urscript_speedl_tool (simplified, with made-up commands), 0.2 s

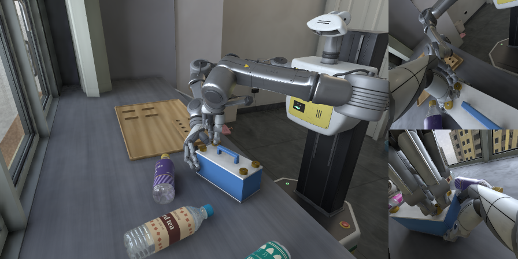R 48 481 755, 53 57 -63, -76 0 -65, 86, tips 10 1 134, 26 107 137, 8 99 136, -11 46 60. L 69 400 768, 1 100 -1, 11 -1 -99, 24, tips 15 -31 134, 26 -71 136, 7 -72 136, -11 -46 65. Base. Camera 521, 0 43 90, 100 0 0

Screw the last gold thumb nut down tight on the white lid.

right: speedl(in_tool([0.000, 0.000, 0.000, 0.00, 0.00, 0.00]), a=5)
right: rq_move(80)
right: set_thumb([0.000, 0.000, 0.000])
right: set_index([0.000, 0.000, 0.000])
right: set_middle([0.000, 0.000, 0.000])
right: set_ring([0.000, 0.000, 0.000])
left: speedl(in_tool([-0.001, 0.002, 0.001, -0.01, 0.01, -1.92]), a=5)
left: rq_move(194)
left: set_thumb([0.000, 0.000, 0.000])
left: set_index([0.000, 0.000, 0.000])
left: set_middle([0.000, 0.000, 0.000])
left: set_ring([0.000, 0.008, 0.017])
set_base([0.000, 0.000, 0.00])
